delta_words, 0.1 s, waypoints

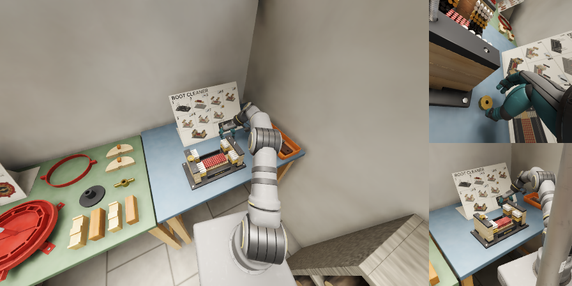R 76 603 604, 0 100 0, -99 1 12, 45, tips 13 10 105, 20 68 105, 5 68 105. Base. Camera 658, 0 74 68, 100 0 0

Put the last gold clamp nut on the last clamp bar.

R right 1 down 34 near 1 cw 1 close 9t500505500i500495500m500495500 B501500499
